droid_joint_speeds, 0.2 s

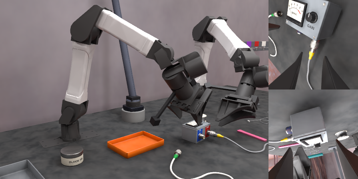R joints 41 12 107 33 52 -45, 307 18 881, -12 70 -70, -99 -12 6, 75. L joints 10 9 118 36 53 30, 346 127 867, 12 -63 -77, -19 74 -64, 36. Camera 873 -574 1141, -82 54 -20, 55 83 0

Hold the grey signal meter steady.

[0.02, 0.12, -0.01, -0.09, -0.07, -0.02, 0.00, 0.00, 0.00, 0.00, 0.00, 0.00, 0.00, 0.52]
